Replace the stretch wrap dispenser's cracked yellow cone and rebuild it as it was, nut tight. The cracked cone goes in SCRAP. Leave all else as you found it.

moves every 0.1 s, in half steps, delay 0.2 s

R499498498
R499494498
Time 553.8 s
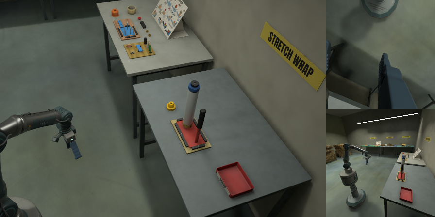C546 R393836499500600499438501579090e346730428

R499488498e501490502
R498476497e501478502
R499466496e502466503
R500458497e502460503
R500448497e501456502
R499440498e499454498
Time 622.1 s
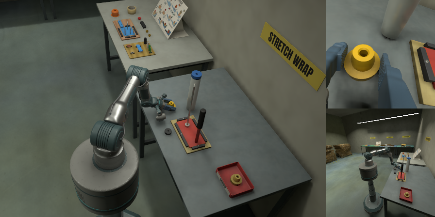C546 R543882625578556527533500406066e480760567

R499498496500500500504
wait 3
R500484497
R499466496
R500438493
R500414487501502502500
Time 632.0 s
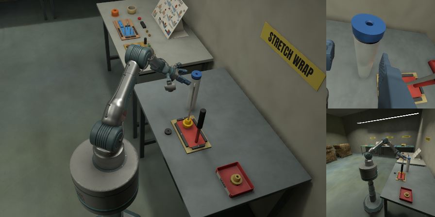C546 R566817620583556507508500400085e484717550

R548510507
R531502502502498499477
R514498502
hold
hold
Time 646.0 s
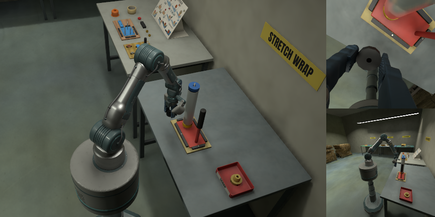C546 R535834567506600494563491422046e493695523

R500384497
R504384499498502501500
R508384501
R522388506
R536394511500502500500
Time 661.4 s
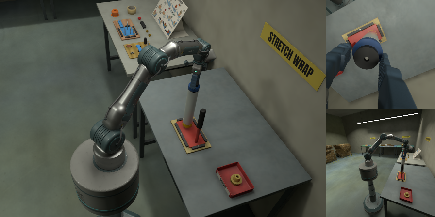C546 R565787592502600508525492597060e499696520

R471498482500374500500
R472498476500374500500
R480498473500374500500
R483498468500374500500
R492498466500376500500
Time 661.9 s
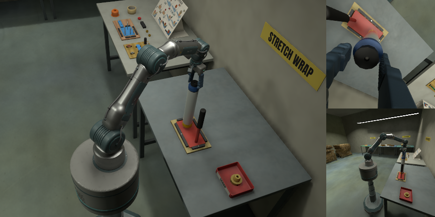C546 R557786589493600505418491556060e498695519

R498498464499376498500
R506498465499374498500
R513498468499374498500
R520498473499374498500
R523498478499374498500
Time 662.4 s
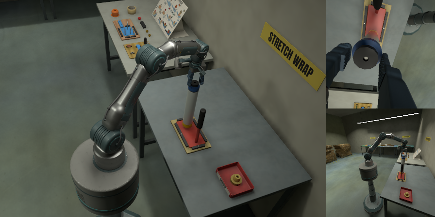C546 R557787582492600497408492462060e497694518

R527496482499374498500
R529496488499374498500
R530498500499374498500
R526498508499382498477
R513498510499424498500
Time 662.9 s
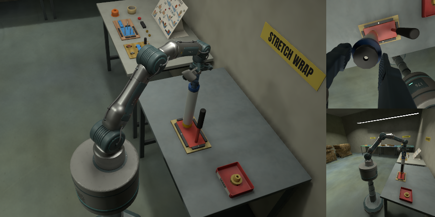C546 R563786577499600492494492401060e498694517

R502496506
R497496500
hold
R496496498500500500500
hold
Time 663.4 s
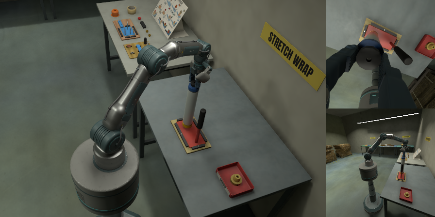C546 R567787579504600492547491412047e499695518

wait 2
R486498495500548500500
R477498492500598500500
R472498496500626500500
R471498502501626502500
R473498508501626502500
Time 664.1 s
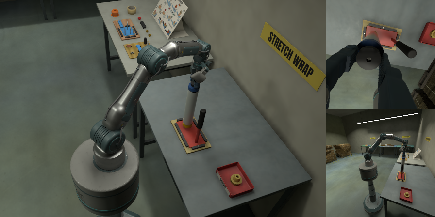C546 R564787578501600491506491401047e498695518

R475498514501626502500
R479498518501626502500
R484498522502626503500
R491498524502626503500
R496496525501626502500
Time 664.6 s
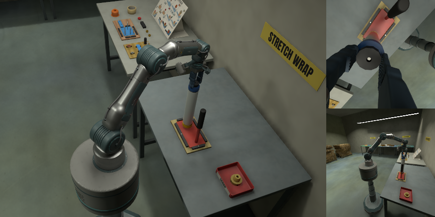C546 R558787581493600495414492450047e498695519

R501498524501624502500
R505498524503626500500
R510498520503626500500
R518496517503626500500
R521496512503624500500
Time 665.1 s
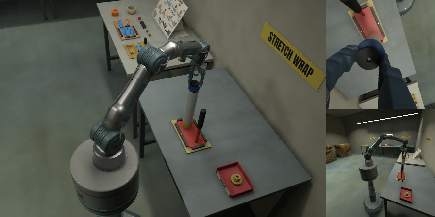C546 R558787588493600504417492555047e499696519

R525496506503626500500
R524496499504626499500
R525496494504626499500
R523496488504626499500
R522496483504626499500
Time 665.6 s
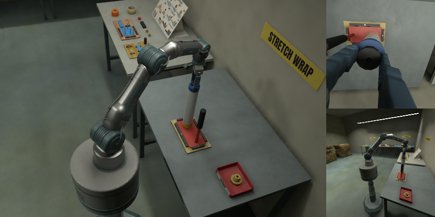C546 R564787591501600507512493599047e499696519

R518496477503626498500
R515496474502626499500
R508496471502626499500
R503496470499626498500
R497496470499626498500
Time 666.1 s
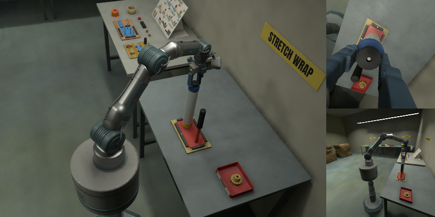C546 R569787587507600504590492544047e499696519

R491498472497616500510
R494498479500576500509
R499496488500530500512
hold
R500498500497492500500
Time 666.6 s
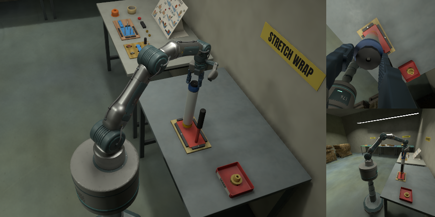C546 R569787581507600496585492448057e499695518

R506500508499450498500
R512498519500404500500
R508498524500380500500
R499498528499376498500
R490496530502374499500
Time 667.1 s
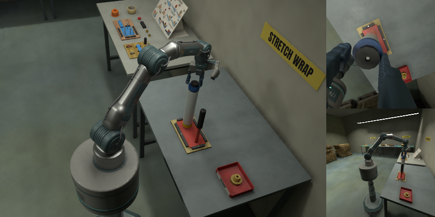C546 R571787584508600499599492488060e500696519

R483496528502374499500
R477496520502374499500
R472498516502374499500
R469496508502374499500
R468498504502374499500
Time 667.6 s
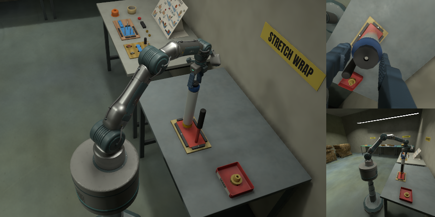C546 R568787590506600506564492577060e500697520

R466496495500374500500
R467498490500374500500
R470498483500374500500
R473498478500374500500
R478498471500374500500
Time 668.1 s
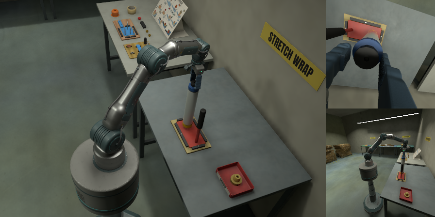C546 R560787591496600507450492586060e498695519

R486498468500374500500
R492498466500374500500
R498498464499376498500
R506498465499376498500
R513496468499374498500
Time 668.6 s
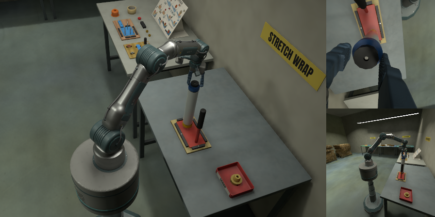C546 R556787585492600501400492504060e498694518

R520498473497374500500
R523498478497374500500
R527498482499374498500
R529496488499374498500
R527496500499374498500
